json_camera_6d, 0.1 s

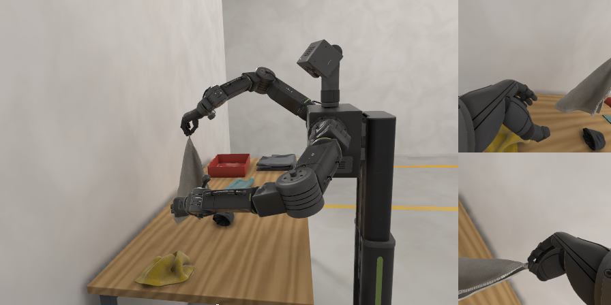R -164 -80 1386, -10 81 58, -99 -12 -1, 0, tips 13 38 102, 18 48 105, 3 47 104, -11 44 103, -23 45 92. L -134 178 1125, 19 29 94, 98 -1 -20, 52, tips 12 -7 104, 18 -72 105, 3 -71 105, -11 -71 102, -23 -74 92. Base. Camera 676, -6 -97 -22
{"right": {"position": [-0.164, -0.080, 1.386], "rotation": [-0.064, 0.576, -0.815, -0.993, -0.121, -0.008], "gripper": 0.000, "thumb": [0.013, 0.038, 0.102], "index": [0.018, 0.048, 0.105], "middle": [0.003, 0.047, 0.104], "ring": [-0.011, 0.044, 0.103], "little": [-0.023, 0.045, 0.092]}, "left": {"position": [-0.134, 0.178, 1.125], "rotation": [0.048, -0.958, 0.283, 0.980, -0.010, -0.199], "gripper": 0.052, "thumb": [0.012, -0.007, 0.104], "index": [0.018, -0.072, 0.105], "middle": [0.003, -0.071, 0.105], "ring": [-0.011, -0.071, 0.102], "little": [-0.023, -0.074, 0.092]}, "base": [0.000, 0.000, 0.000]}

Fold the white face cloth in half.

{"right": {"position": [-0.148, -0.113, 1.390], "rotation": [-0.065, 0.601, -0.797, -0.992, -0.127, -0.015], "gripper": 0.000, "thumb": [0.015, 0.045, 0.099], "index": [0.017, 0.040, 0.102], "middle": [0.003, 0.046, 0.104], "ring": [-0.011, 0.044, 0.103], "little": [-0.023, 0.045, 0.092]}, "left": {"position": [-0.134, 0.178, 1.125], "rotation": [0.048, -0.958, 0.284, 0.980, -0.010, -0.199], "gripper": 0.052, "thumb": [0.012, -0.008, 0.104], "index": [0.018, -0.072, 0.105], "middle": [0.003, -0.070, 0.105], "ring": [-0.011, -0.071, 0.102], "little": [-0.023, -0.074, 0.092]}, "base": [0.000, 0.000, 0.000]}
